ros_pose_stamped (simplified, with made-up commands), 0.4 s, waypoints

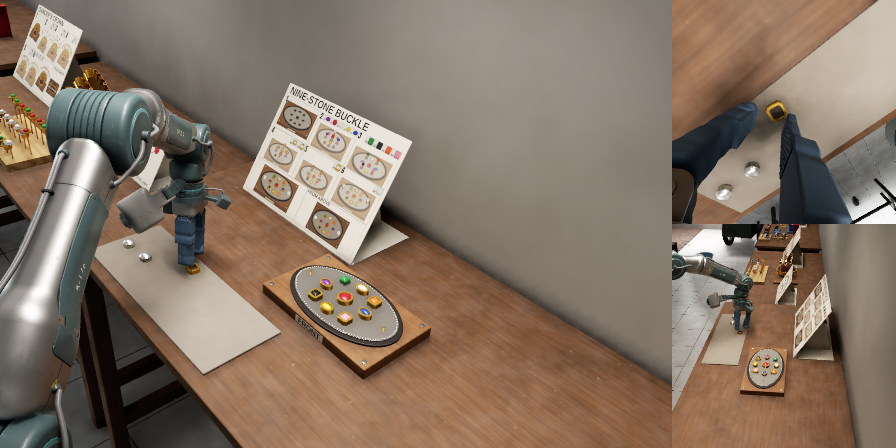R 582 338 43, -16 -8 -98, -89 -42 18, 35. Base. Camera -77 -452 785, 71 46 -54, 58 -81 7
pose: {position: {x: 0.5824, y: 0.3380, z: 0.0426}, orientation: {x: 0.841, y: -0.533, z: -0.046, w: 0.077}}
gripper: {position: 0.0346}
base: {forward: 0.0000, left: 0.0000, turn_left: 0.000}

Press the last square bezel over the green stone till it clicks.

pose: {position: {x: 0.5820, y: 0.3370, z: 0.0410}, orientation: {x: 0.840, y: -0.535, z: -0.047, w: 0.075}}
base: {forward: 0.0001, left: -0.0001, turn_left: 0.000}
